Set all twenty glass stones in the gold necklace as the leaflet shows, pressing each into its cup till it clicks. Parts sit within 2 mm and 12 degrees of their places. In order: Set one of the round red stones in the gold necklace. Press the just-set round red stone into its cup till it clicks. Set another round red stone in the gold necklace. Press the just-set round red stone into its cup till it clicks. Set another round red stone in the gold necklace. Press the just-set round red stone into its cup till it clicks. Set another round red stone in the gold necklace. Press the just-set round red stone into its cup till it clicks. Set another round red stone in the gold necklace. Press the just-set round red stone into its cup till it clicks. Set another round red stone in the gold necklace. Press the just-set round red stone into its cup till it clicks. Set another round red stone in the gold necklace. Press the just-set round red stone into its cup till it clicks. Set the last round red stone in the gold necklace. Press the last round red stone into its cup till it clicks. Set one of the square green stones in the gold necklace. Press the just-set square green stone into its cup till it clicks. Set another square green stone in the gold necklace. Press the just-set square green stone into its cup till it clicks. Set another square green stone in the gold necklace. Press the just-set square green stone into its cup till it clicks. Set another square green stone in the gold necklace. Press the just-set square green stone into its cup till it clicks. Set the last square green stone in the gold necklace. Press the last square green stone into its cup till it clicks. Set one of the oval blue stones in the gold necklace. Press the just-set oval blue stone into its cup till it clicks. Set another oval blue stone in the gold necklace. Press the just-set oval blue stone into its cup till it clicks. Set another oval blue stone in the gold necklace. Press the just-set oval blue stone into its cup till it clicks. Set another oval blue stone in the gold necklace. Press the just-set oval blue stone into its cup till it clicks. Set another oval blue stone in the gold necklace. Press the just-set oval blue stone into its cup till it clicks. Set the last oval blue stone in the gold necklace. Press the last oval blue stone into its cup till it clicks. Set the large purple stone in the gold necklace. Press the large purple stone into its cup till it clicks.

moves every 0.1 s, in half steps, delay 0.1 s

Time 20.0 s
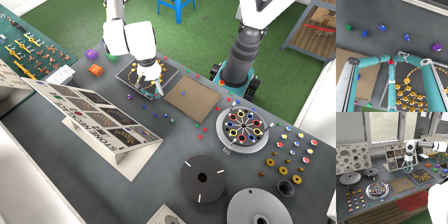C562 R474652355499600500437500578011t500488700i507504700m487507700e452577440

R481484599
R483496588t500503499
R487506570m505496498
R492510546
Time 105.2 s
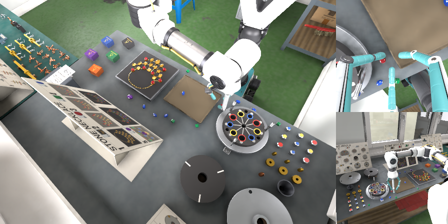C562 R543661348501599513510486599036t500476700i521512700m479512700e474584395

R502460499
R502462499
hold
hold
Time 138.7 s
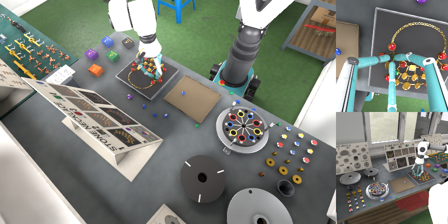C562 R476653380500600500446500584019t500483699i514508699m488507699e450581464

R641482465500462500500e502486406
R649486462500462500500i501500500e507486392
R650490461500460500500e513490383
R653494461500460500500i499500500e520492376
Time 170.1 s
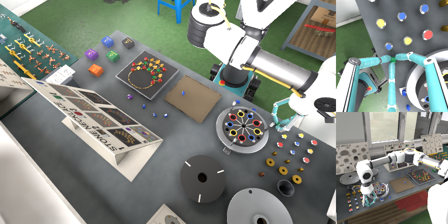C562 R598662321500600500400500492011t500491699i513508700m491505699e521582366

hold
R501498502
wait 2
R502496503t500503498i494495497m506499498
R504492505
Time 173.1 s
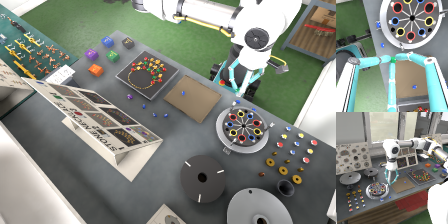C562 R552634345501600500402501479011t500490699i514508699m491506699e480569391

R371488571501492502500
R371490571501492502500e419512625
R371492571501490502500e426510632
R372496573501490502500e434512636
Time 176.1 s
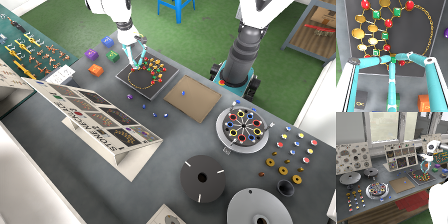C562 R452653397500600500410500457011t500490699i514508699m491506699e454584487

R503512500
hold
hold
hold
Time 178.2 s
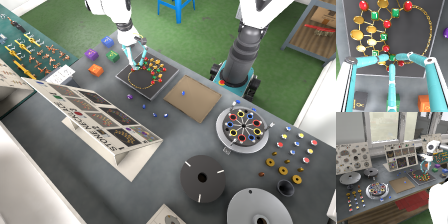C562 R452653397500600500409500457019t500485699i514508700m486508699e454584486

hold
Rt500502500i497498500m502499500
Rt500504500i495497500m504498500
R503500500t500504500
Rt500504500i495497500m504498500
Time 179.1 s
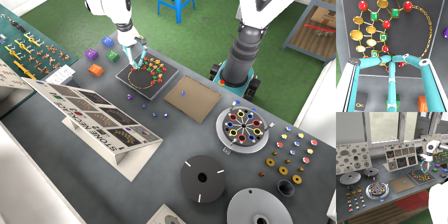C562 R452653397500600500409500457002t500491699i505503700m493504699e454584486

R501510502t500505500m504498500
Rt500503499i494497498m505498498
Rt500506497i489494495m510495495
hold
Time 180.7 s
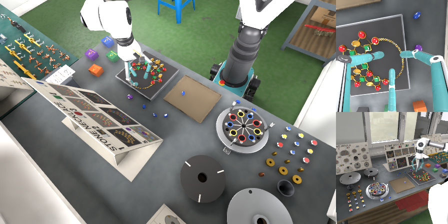C562 R456650372500600501402500482044t500472700i525514700m475514699e450582460

R523516381498532501500
R522524392498530501500
R517530415498528501500
R514532442498524501500
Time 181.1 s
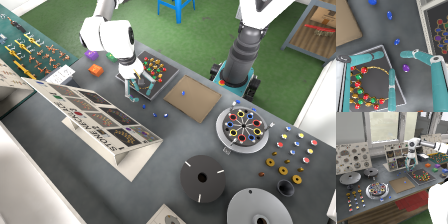C562 R460652353500600501400500499044t500472700i525514700m475514699e452583441

R509524468
R505512486498508501500
hold
hold
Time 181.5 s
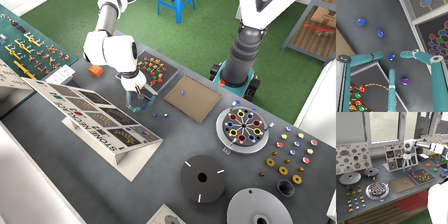C562 R461657345500600500400500509044t500472700i525514700m475514699e453585434

hold
R504510502t500503500i497498500m502499500
R504522502t500506500i495497500m504498500
R504528502m504498500
R503526500t500506500i495497500m504498500
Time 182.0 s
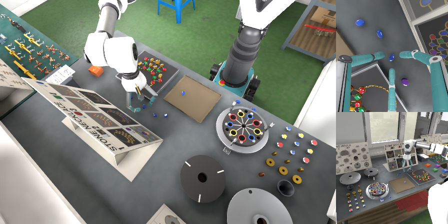C562 R461658345500600500400500510039t500475700i522513700m477513699e453586434

R503518500t500506500i495497500m504498500
Rt500506500i495497500m504498500
Rt500506500i495497500m504497500
R504498502t500506500i495497500m504497500
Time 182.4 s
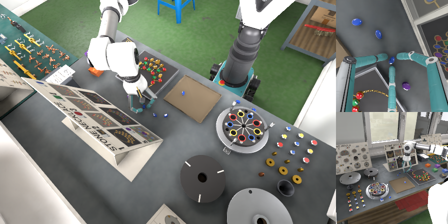C562 R461662345500600500400500510025t500483700i516509700m482511699e453587434

Rt500506500m504498500
Rt500506500i494497499m504498500
Rt500506500i495497500m504498500
Rt500501500i495497500m500499500
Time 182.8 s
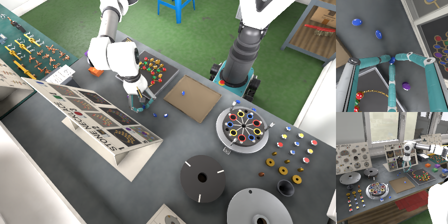C562 R461662345500600500400500510014t500490700i513507700m487508700e453587434

Rt500504498i496497498m505497498
Rt500506497i493495497m508495497
hold
Ri493496497
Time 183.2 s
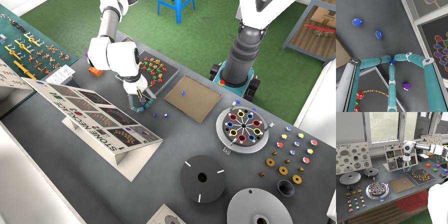C562 R461662345500600500400500510012t500491699i511507700m487508699e453587434

R503496500m506496497
R503490500t500505499i494497498m506496498
R503480500500502500500t500504499i495498498m505496498e500488497
R502466506500506500500
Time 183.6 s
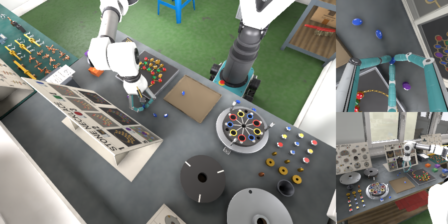C562 R461662345500600500400500510011t500492699i511507699m487508699e453587434

R505454516500512500500m505497498
R507444542500520500500i496497499
R511440572500524500500
R514444602500528500500
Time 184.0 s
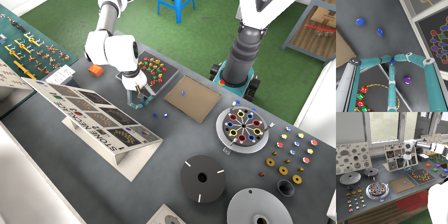C562 R462656347500600500401500515012t500492700i511507699m487508699e453584436

R516452622500530500500
R519464636500532500500
R519476640502532499500t500503499m504497499
R521486642502532499500
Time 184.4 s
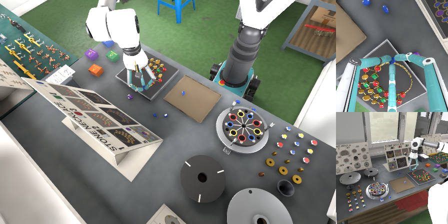C562 R463648364500600499405500530012t500492700i511507700m487508699e450582453

R521494642502532499500
R520504637503530500500i496498498m505497498
R519512626503530500500
R515522601502526499500
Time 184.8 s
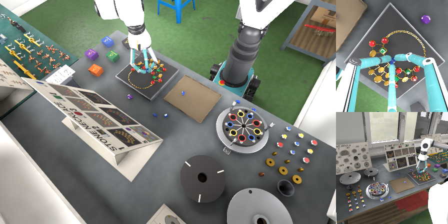C562 R466647386500600499411500546012t500491700i511507700m487508699e451583474

R511526572502522499500
R508520541502516499500
hold
hold
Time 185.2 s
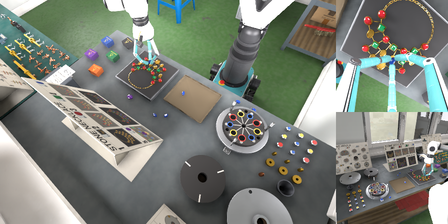C562 R467651400500600500418500557012t500491700i511507699m487508699e454584488

hold
hold
hold
R503502500500486500500
R500506500500476500500
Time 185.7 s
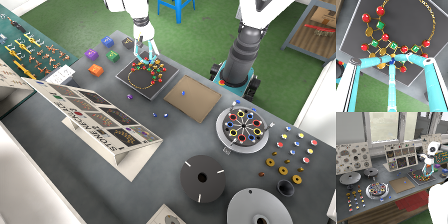C562 R467652401500600500419500559012t500491700i511507699m487508699e454584488

R500512500500476500500
R500514500
R503516500
R503516500
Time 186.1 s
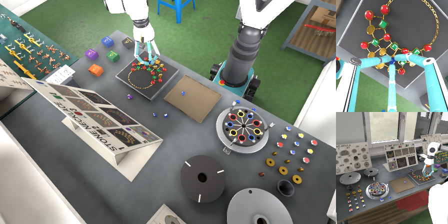C562 R467653401500600500413500550012t500491700i511507699m487508699e454584488

R503512500
hold
hold
hold
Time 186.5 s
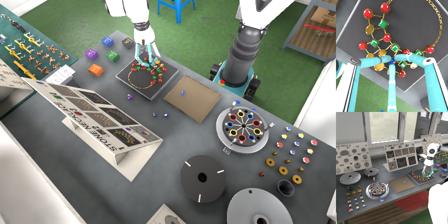C562 R467656401500600500413500549012t500491700i511507699m487508699e454585488

Rt500503499i498498499m504498499
Rt500501500i499499500m501499500
Rt500499500i500501500m499500500
Rt500499500i501501500m499501500
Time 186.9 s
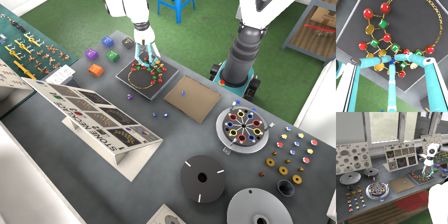C562 R467656401500600500413500549013t500491700i512507699m487508699e454585488

Rt500498500i502501500m498501500
Rt500498500i502501500m498501500
Ri501500500m499501500
Rt500496500i499499500m501500500
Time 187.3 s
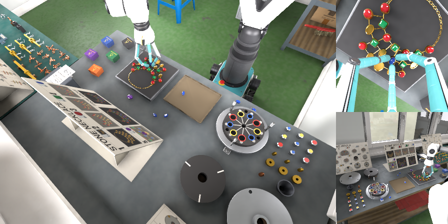C562 R467656401500600500413500549018t500488700i514508699m484509699e454585488

R503494500i499499500m502499500
R504484502m502498500
R502472503
R502474503
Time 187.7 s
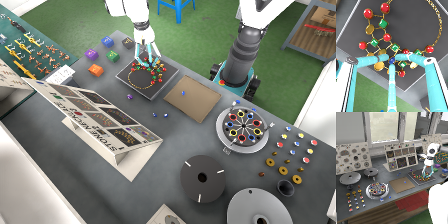C562 R467655401500600500413500549018t500485700i513508699m486508699e454585488

hold
hold
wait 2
Rt500506499i496498500m504498500
hold
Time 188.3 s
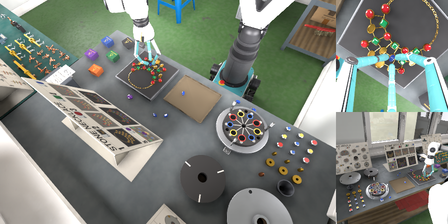C562 R467653401500600500413500549018t500485700i513508699m487507699e454584489

R503500500t500506500i496497500m504498500
R503502500t500504500i496497500m504498500
R503508500t500504500i496498500m504498500
R503512500t500505500i496498500m504498500
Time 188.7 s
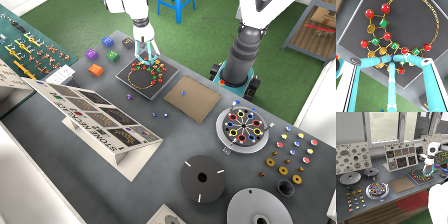C562 R467653401500600500413500549005t500492699i508504699m491505699e454584489

Rt500504500i496498500m504498500
R503506500t500501499i498499499m502499499
Rt500506497i491494496m509494496
hold
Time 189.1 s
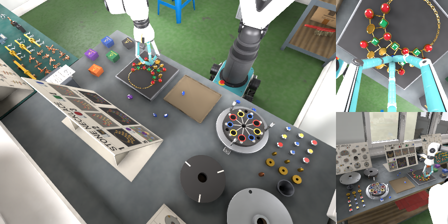C562 R467654401500600500413500549001t500495699i506504699m493504700e454584489

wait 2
R511492492500496500500t500503498i493496497m507496497
R522480479500494500500t500492500i503502499m497502499e493490480
R544472455500490500500t500480501i515508500m486508500
R564468432500488500500t500478501i519511501m482511501
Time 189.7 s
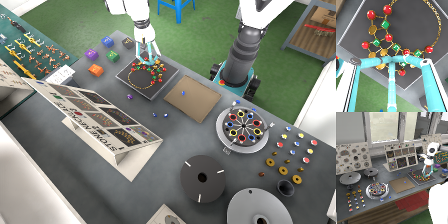C562 R468653400500600500412500547004t500491698i507504698m493504698e454584488

R581472415500488500500
R593476404500486500500
R600482396500486500500m498501500e485490362
R601488395500486500500e492488359
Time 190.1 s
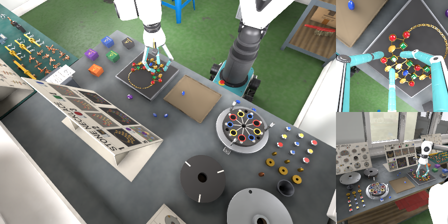C562 R480649387500600500409500541043t500472699i524514699m476514700e451583472

R603494394500486500500
R601500395497486500500
R596510401497486500500
R584520412497486500500
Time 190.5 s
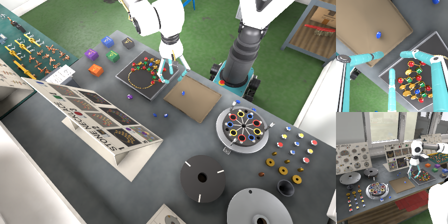C562 R496649370500600501406500534044t500472699i524514699m475514700e451581448

R559534439500488500500
R533542468500490500500
R514534489
hold
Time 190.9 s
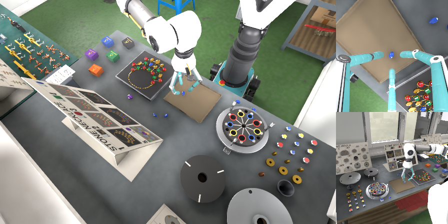C562 R505654360500600501404499528044t500472699i524514699m475514700e454583432

R503506500
hold
hold
hold
R503510500t500502500i498499500m503498500
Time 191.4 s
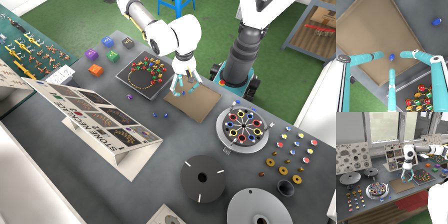C562 R505656360500600500404500527044t500472699i524514699m475514700e454584432

R503522500t500504500i496497500m505497500
R503530500t500504500
R503528500t500504500i496498500m505497500
Rt500504500i496498500m505497500
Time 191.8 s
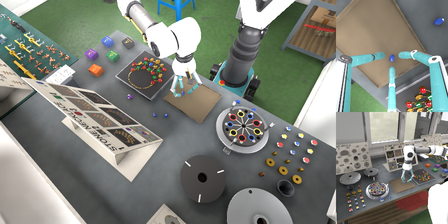C562 R505659360500600501404500527035t500475699i521512699m480512700e454585432

Rt500504500i496498500m505497500
Rt500504500i496498500m505497500
Rt500504500i496498500m505497500
Rt500504500i496498500m505497500
